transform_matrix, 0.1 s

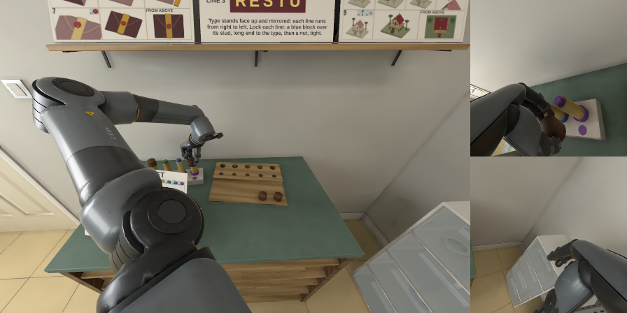R 543 -205 431, 0 0 -100, 100 0 0, 96, tips 17 -13 122, 29 106 123, 6 107 125, -18 107 121. L 303 654 169, -17 -2 -98, 12 -99 0, 31, tips 16 -24 123, 26 -71 125, 6 -71 124, -14 -43 57. Base. Head 52 37. Camera 103 69 635, 49 63 -60, 79 -62 0
right matrix: 0.001 1.000 0.000 0.543 1.000 -0.001 0.001 -0.205 0.001 0.000 -1.000 0.431; gripper: 0.096; thumb: 0.017 -0.013 0.122; index: 0.029 0.106 0.123; middle: 0.006 0.107 0.125; ring: -0.018 0.107 0.121
left matrix: 0.977 0.124 -0.173 0.303 0.121 -0.992 -0.023 0.654 -0.175 0.002 -0.985 0.169; gripper: 0.031; thumb: 0.016 -0.024 0.123; index: 0.026 -0.071 0.125; middle: 0.006 -0.071 0.124; ring: -0.014 -0.043 0.057
base: 0.000 0.000 0.000
head: 0.908 0.647

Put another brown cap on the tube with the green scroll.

right matrix: 0.001 1.000 0.000 0.543 1.000 -0.001 0.000 -0.205 0.000 0.000 -1.000 0.431
left matrix: 0.968 0.150 -0.204 0.272 0.147 -0.989 -0.026 0.696 -0.205 -0.005 -0.979 0.183; gripper: 0.015; thumb: 0.019 -0.048 0.116; index: 0.025 -0.058 0.121; middle: 0.006 -0.058 0.120
